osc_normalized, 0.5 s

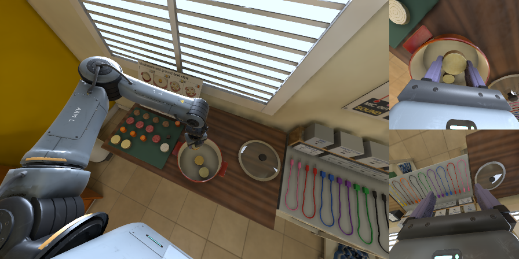R 413 -490 1196, 0 0 -100, 0 100 0, 94. L 421 137 904, 0 0 -100, 75 -66 0, 54. Base. Head 29 64. Camera 214 30 1556, 38 21 -90, 48 -88 0

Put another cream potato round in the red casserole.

[0.000, 0.000, 0.000, 0.000, 0.000, 0.000, -1.00, 0.002, 0.000, -0.407, 0.000, 0.000, 0.000, -0.03, 0.000, 0.000, 0.000, 0.000, 0.000]
